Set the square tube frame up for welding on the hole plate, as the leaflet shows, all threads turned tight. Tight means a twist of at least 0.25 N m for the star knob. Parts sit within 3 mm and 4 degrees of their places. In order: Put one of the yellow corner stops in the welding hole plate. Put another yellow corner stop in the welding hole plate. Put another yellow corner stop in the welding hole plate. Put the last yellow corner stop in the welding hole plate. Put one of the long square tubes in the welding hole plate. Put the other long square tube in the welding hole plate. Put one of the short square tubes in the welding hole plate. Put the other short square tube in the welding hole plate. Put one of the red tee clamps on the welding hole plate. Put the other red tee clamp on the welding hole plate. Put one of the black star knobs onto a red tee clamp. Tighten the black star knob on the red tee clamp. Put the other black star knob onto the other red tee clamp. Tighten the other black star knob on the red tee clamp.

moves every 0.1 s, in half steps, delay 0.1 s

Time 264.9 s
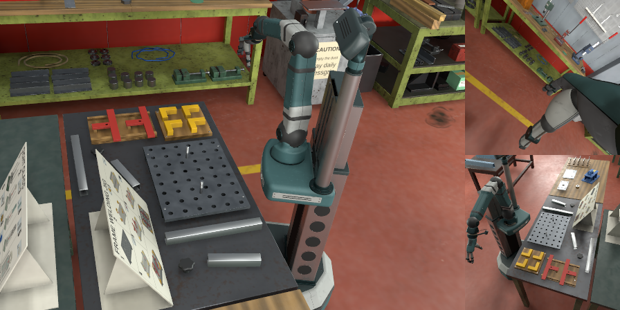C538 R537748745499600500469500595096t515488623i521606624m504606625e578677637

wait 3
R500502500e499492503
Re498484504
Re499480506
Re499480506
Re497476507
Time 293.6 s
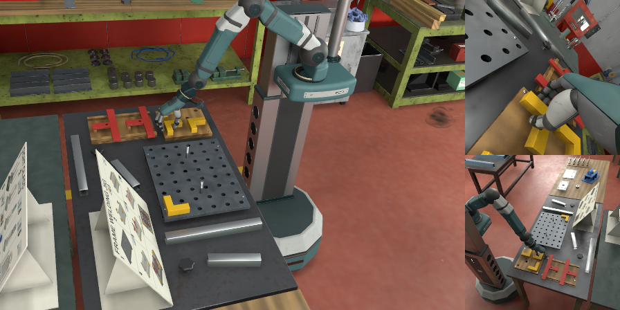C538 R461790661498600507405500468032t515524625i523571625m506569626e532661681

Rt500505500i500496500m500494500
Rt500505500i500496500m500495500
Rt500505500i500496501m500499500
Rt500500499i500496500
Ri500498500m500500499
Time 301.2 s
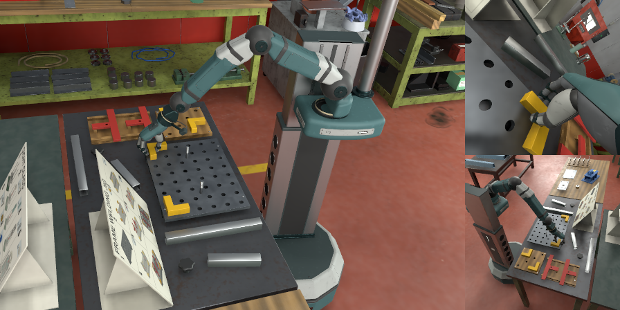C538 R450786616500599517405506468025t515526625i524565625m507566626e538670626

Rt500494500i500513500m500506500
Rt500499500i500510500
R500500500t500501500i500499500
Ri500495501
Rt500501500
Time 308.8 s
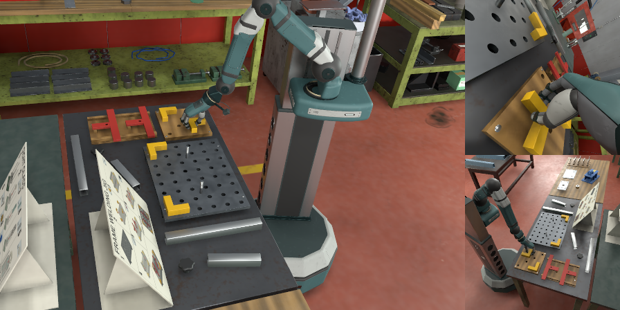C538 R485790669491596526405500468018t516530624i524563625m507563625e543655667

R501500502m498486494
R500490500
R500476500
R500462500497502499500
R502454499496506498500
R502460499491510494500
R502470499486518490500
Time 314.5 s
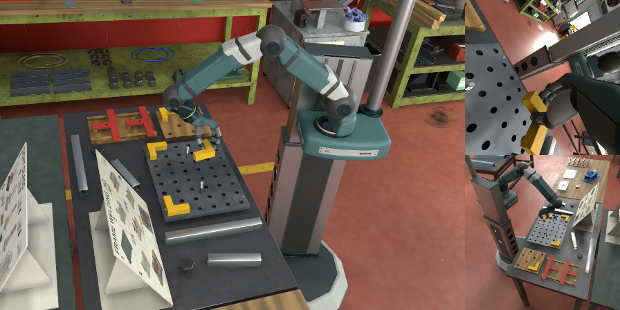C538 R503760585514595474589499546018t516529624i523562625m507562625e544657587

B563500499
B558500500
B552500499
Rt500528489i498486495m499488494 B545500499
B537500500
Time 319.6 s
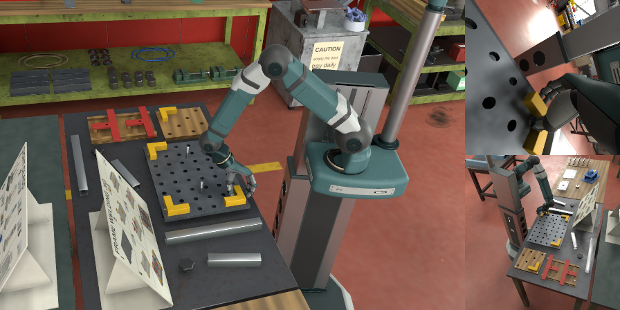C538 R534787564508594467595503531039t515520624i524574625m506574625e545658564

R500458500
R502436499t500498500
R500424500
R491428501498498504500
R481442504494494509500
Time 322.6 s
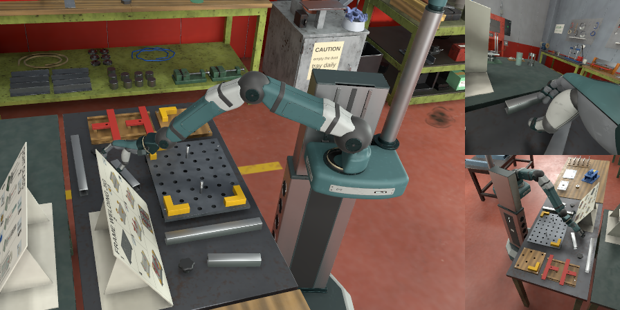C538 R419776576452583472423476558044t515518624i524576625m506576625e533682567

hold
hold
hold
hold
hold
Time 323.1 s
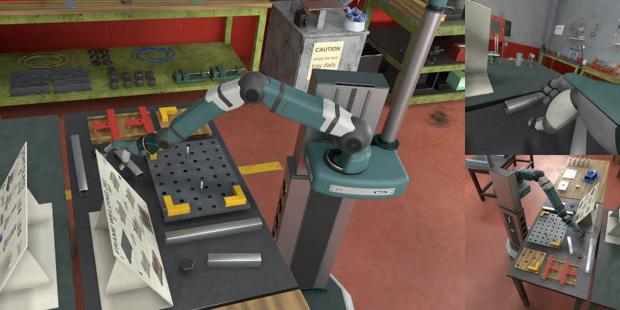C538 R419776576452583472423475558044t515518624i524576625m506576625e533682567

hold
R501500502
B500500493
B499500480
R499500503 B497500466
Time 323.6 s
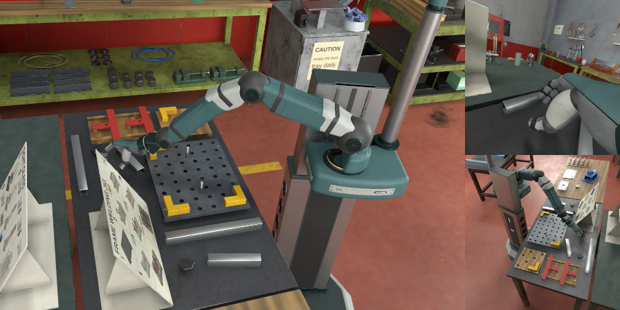C538 R420776580451583473424475560044t515518624i524576625m506576625e533682569

B496500453
R502500503 B496500442
R501498502 B496500433
B495500427
B494500424
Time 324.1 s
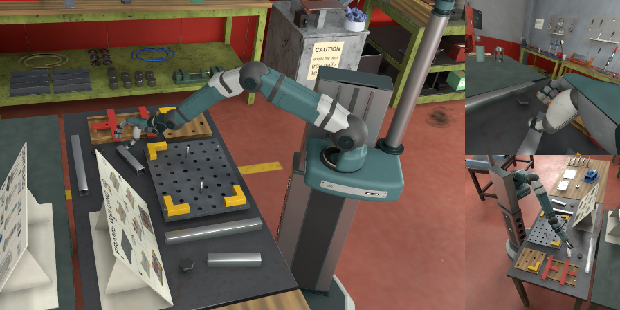C538 R427776624447583484439475575044t515518624i524576625m506576625e535682589

R501500502 B494500422
B494500423
B495500427
B495500433
R500500500 B496500442
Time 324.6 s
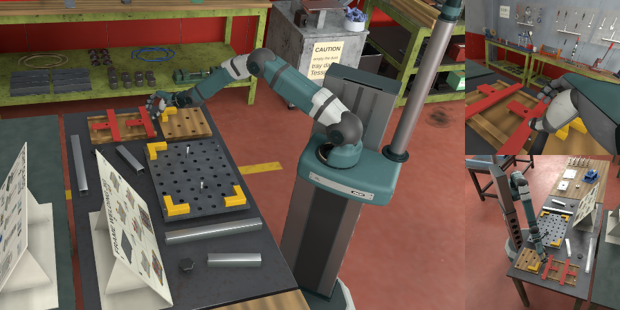C538 R448776675444583499461475589044t515518624i524576625m506576625e543682612

R499500498 B496500452
B497500464
B498500478
R499500498
hold
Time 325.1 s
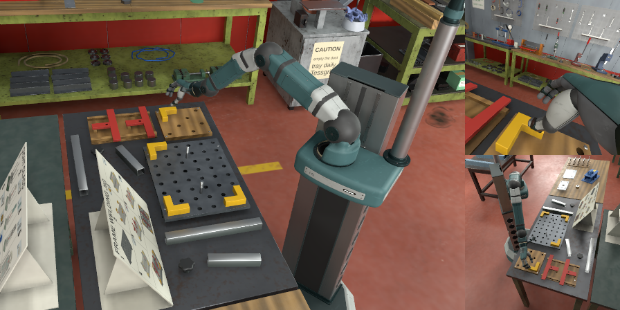C538 R461776694444583505471475592044t515518624i524576625m506576625e548682621

hold
hold
R500500500499500498500 B500500500
R496506498494500495500
R492512498488500489500
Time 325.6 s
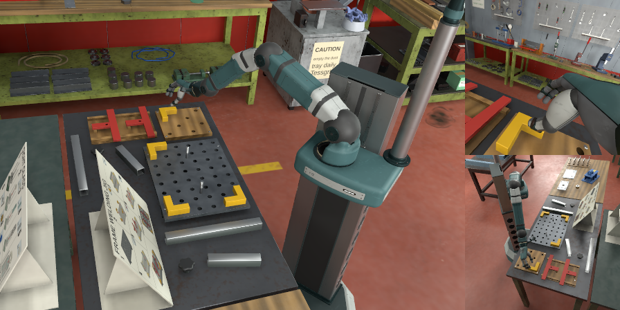C538 R460777693446584504471477593044t515518624i524576625m506576625e547682620

R488522501480500482500
R486528500477500477500
R487530499479500480500
R490532500485500486500
R496534501492500491500
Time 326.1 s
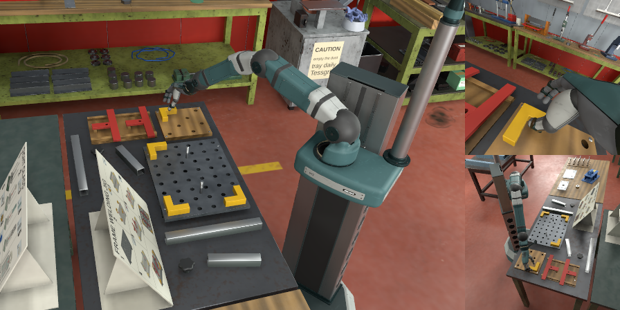C538 R458784693460591489469498595044t515518624i524576625m506576625e545691621

R498532501
R497524499
R496516498
hold
hold
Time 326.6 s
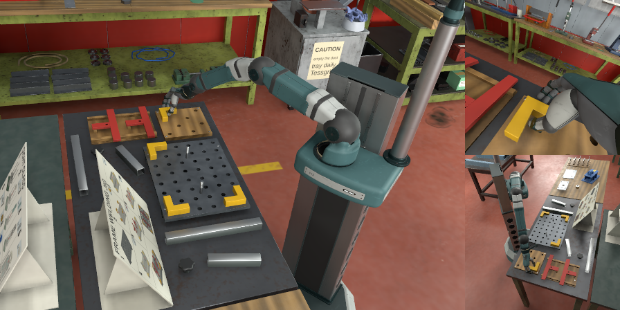C538 R457790693461591487469500595044t515518624i524576625m506576625e544697622

R500500500
hold
Rt500505500i500495500m500495500
hold
Rt500505500i500495500m500495500
Rt500504500i500495500m500499500
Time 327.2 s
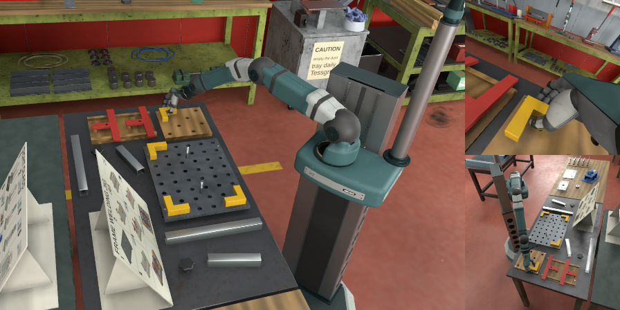C538 R457790693461591487469500595036t515522624i524572625m506573626e544697622

Rt500504500i500495500
Rt500504500i500495500
Rt500504500i500495500
Rt500504500i500495500
Rt500504500i500495500
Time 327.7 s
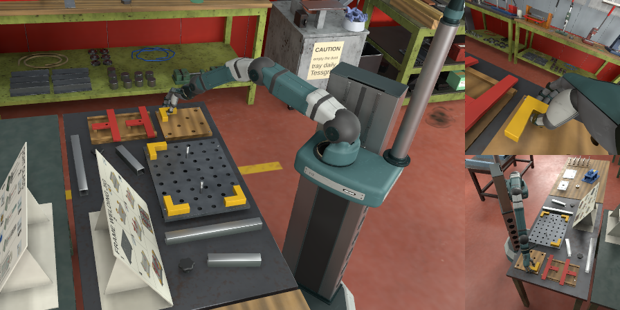C538 R457790693461591487469500595027t515527624i524565626m506574626e544697622

Rt500504500i499500500
Rt501505499i499496499m500496499
Rt501515495i498491497m500491497
Rt503525490i498485495m500485495
Rt503526490i498485495m500484495
Rt503526490i498485495m499484495
hold
Rt502526490
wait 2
R501486497
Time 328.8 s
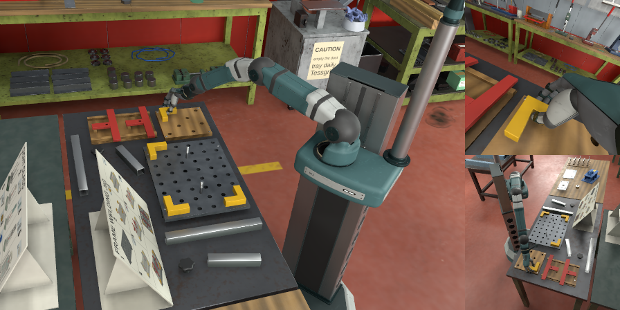C538 R457790693461591487468500595023t515530624i524563625m506573626e544697622

R501474497
R501458497501498497500
R502448496502496496500i497484495m500494498
R504458492502490489500
R507468485502482482500
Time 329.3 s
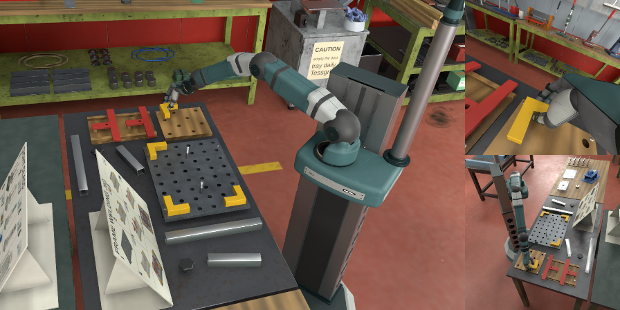C538 R458783692465593487465500594018t512531624i524563626m506565624e545690621

R510476476504472473500
R516478470505464468500t507526490m500493497
R519482468504458463500
R519482468504454463500
R519482468504452463500
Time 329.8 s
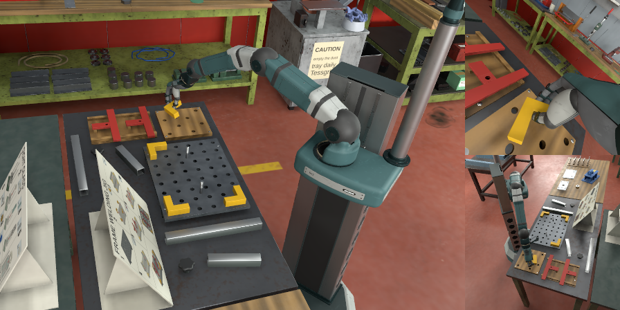C538 R463779685498599485438511578018t513531624i524563626m506565623e545686619

R521482464502450464500
R521482464498450465500
R519484465496450466500
R521486466496448469500
R522486465495446472500t506526490i498484494
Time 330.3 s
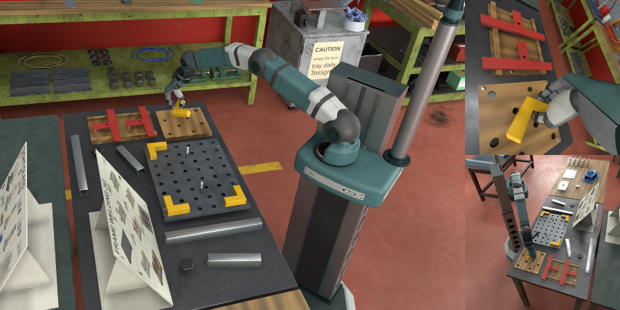C538 R470775676534594493416534543018t514531624i524563626m506565623e543687617

R522484465494446473500
R522486465491446472500
R523486467489446474500
R525488466489446476500
R525486466487446477500
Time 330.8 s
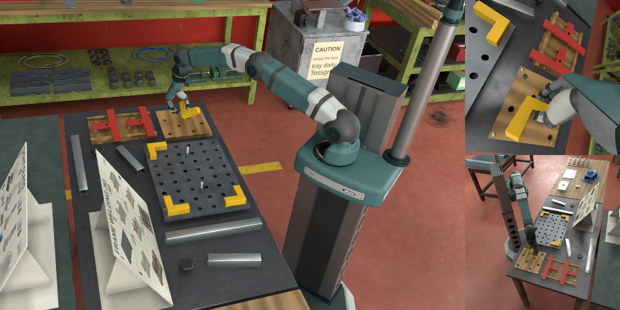C538 R477772668554584509416555497018t515532624i524564626m506566623e540689615

R525486466485446479500
R525486469484444480500
R526486470482446481500
R527486469479446480500
R525486469478446481500
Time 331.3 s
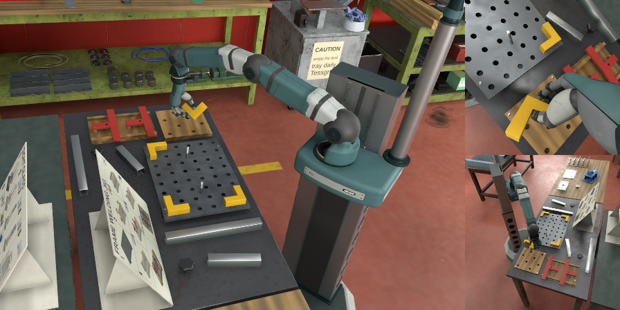C538 R484769661559576527440564451018t515532624i525564626m506566623e538691613

R525486469477446484500
R525484469475448485500
R527482469474448487500
R526484470471450486500
R525484473469450487500
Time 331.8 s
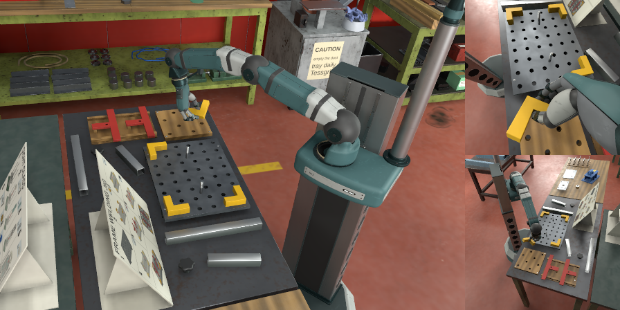C538 R490765654552577536480553417018t514532624i524564626m506566623e537691611

R525484473466450489500
R527484472465452492500t507524490i497482493
R526484470464454493500
R525482473461456493500
R525482476461458493500
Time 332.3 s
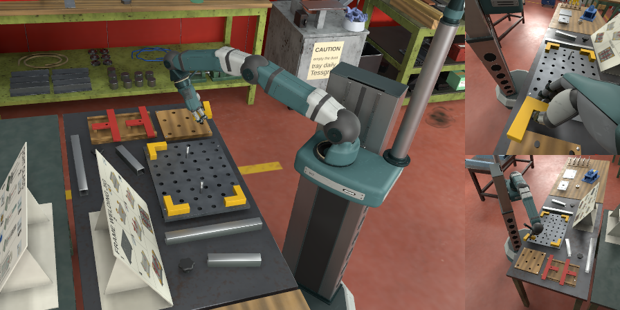C538 R497762647542585531524523406018t514531624i525563626m506566623e536690610

R520484479465464495500
R516486481472472498500
R511490488480482499500
R507494493489490498500
R502496496
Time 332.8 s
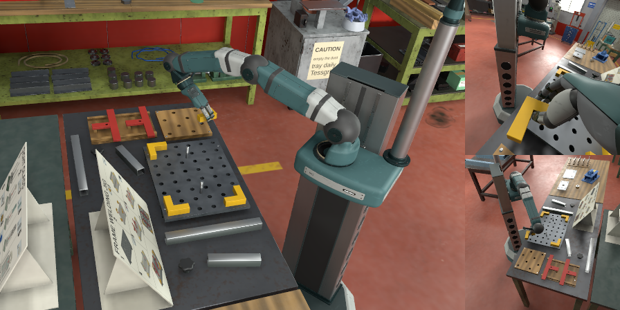C538 R500760644538590520545500411018t514531624i525563626m506566623e536690610

R501496497
R501496497500500500500
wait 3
Rt508526490m499494499
hold
R501494497
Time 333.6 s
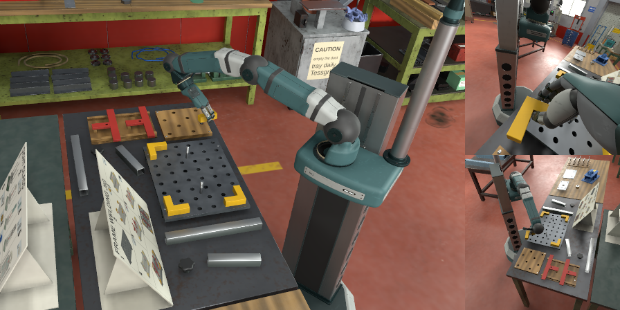C538 R501760643538590519545499411018t515531624i525563626m506566624e536690610

hold
hold
hold
B500500505
B500500519
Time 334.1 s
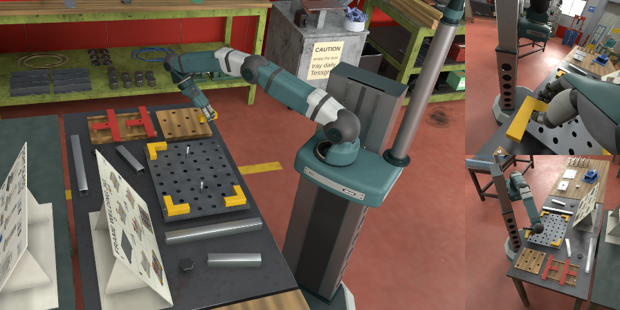C538 R501760643538590519546499411019t515531624i525563626m506565624e536689610

R498496497 B500500537
B500500549
B500500549
B500500538
B500500520
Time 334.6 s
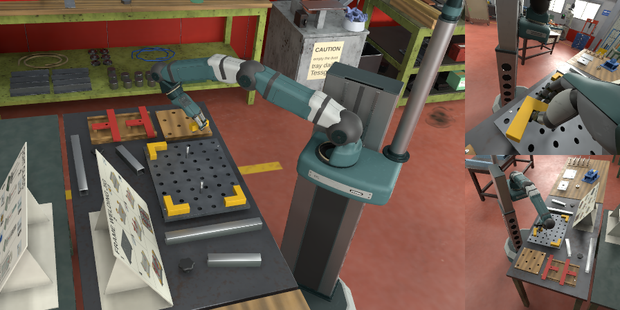C538 R492760625535590525559500419018t515531624i525563626m506565624e532689598

B497500508
R501498502 B491500508
B484500516
B477500524
R501496497 B469499532
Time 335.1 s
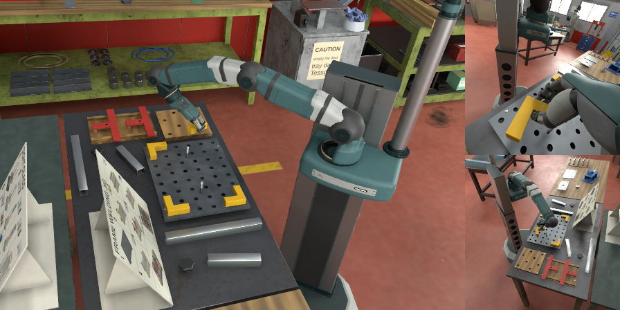C538 R492760624534590527563500422018t515531624i525563626m506565624e534690599

B462499540
B457498546
B451498552
B446497557
R499496498 B441497562
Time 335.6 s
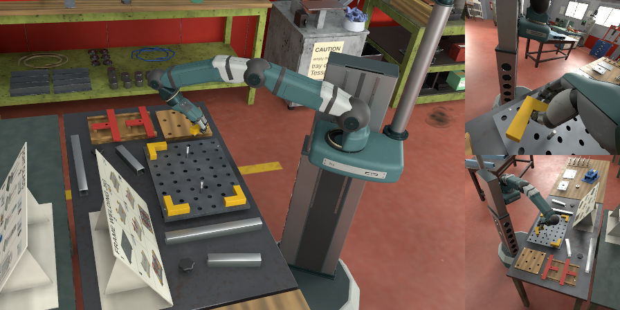C538 R494760624529590532575500434018t515531624i525563626m506565624e539689607

B437496566
B433496570
B430495574
B428495576
R501496497 B427494577
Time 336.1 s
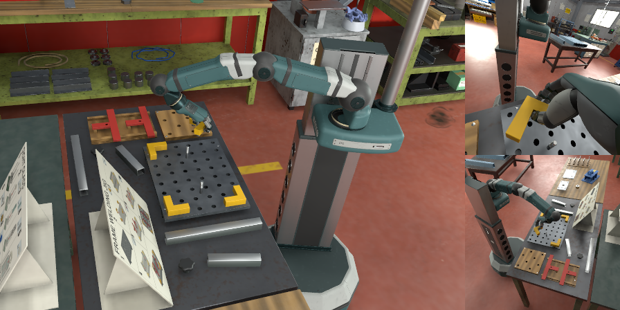C538 R496760625519590539590500456018t515531624i525563626m506565624e545689620

B426494578
B425494578
B426495576
B427495576
B429495575
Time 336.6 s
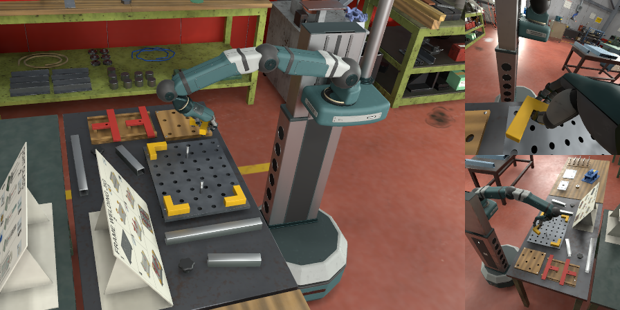C538 R499760627507590542599500484019t515531624i525563626m506565624e546689635

B432495572
B435495568
B439496563
B443496558
B449497553
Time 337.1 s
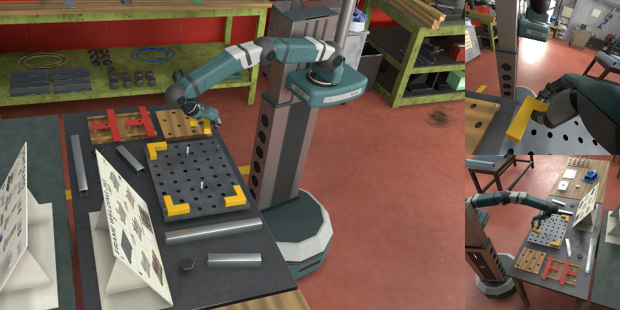C538 R500760629497590543600500509019t515531624i525563626m506565624e544689649

B455497547
R502496499 B461498540
B466498534
R500496500 B473498527
B480499519
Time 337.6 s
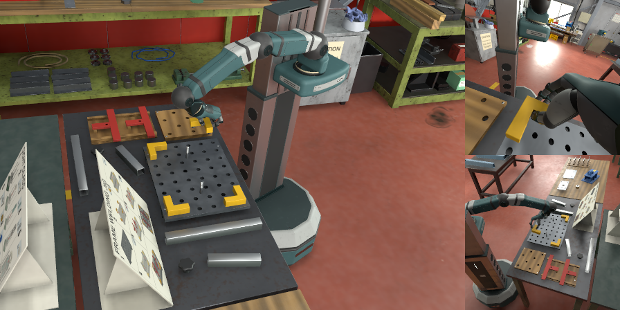C538 R501760630490590542597500524018t515531624i525563626m506565624e541689657

B488499510
R502496499 B495499505
hold
hold
R509512503 B500500500
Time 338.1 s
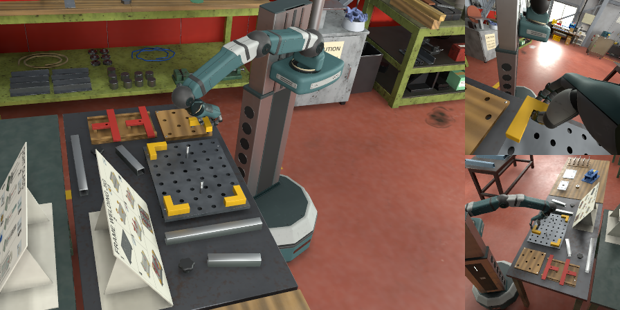C538 R500760631490590542597500525018t515531624i525563626m506565624e540689658

R516532509498500504500
R528556512496498505500
R536572514495498506500
R536570517496498505500
R529558514496498505500
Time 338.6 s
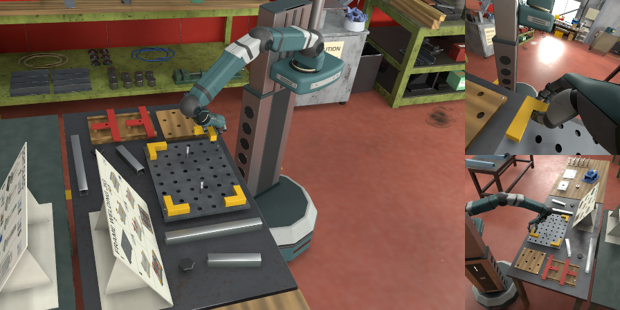C538 R507775634486591539597504526019t515531624i525563626m506565624e542685658

R518536509
R512518506
R505506504498500501500
hold
hold
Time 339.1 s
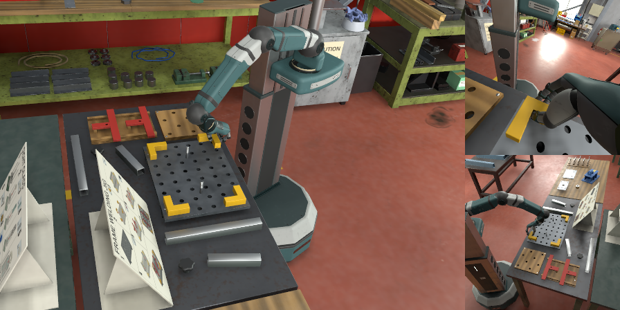C538 R509782636484591538596506527019t515531624i525563626m506565624e543684658

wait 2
R500502500498498501500
R500508500497498502500
R502512499
R502514499
R502514499
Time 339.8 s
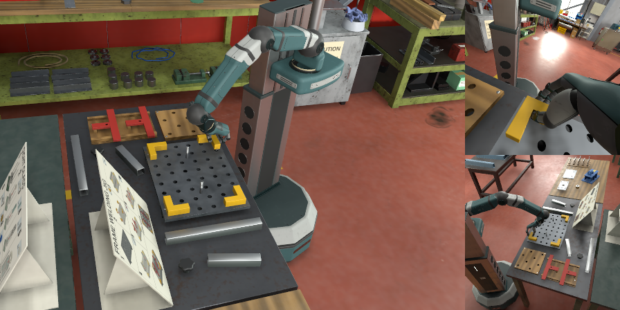C538 R509784636484592536596506527018t516531624i525564626m506565624e542685658

R500514500
Rt506524491i496481493
hold
hold
R500504500500500500500t504513496i499491497m500497499
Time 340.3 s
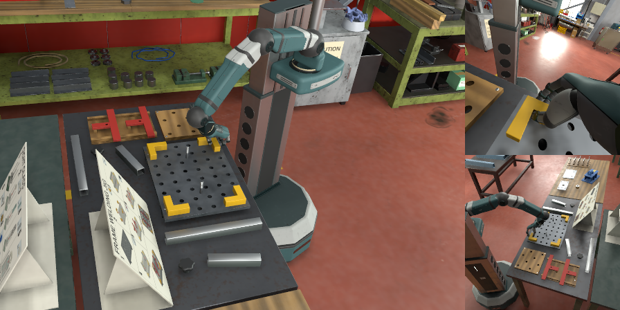C538 R509786635484592536596506527019t515531624i524564626m506566624e542686657

Rt501500500i501500500m501500500
Rt500498500i501502500m500502500
Rt500496500i500504500m500504500
Rt501490500i500509500m499510501
Rt501490500i499509500m500512502
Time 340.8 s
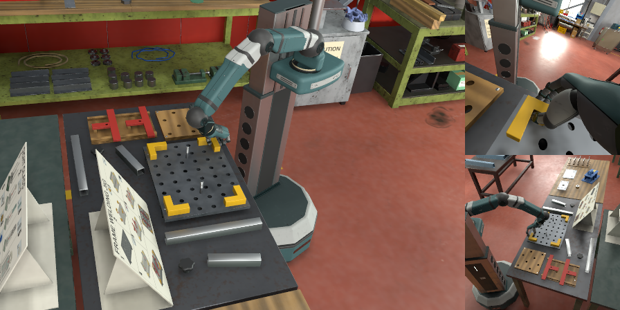C538 R509786636484592536596506527024t515528624i525567626m506568623e542687657

R503502501t500493500i499505500m500513502
Rt500496500m501512502
Rm501511502
Rm501509502
Rm500504502
